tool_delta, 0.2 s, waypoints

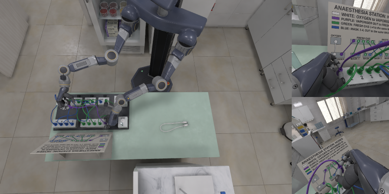R -433 940 279, 56 55 -63, -75 0 -67, 3, tips 18 33 107, 19 57 108, 6 45 63, -10 43 55, -22 42 50. L -263 1152 221, -68 72 -13, -19 -1 98, 3, tips 18 -34 106, 19 -58 109, 7 -45 63, -10 -43 56, -22 -41 51. Base. Camera 1963, 4 93 36, 100 -4 0

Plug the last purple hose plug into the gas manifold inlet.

R499501500500500500497t501506498i501492495m500499500r499500500l500500500 L495501504500499499497t502482489i503519487m500500500r500500500l500500500 B500500500
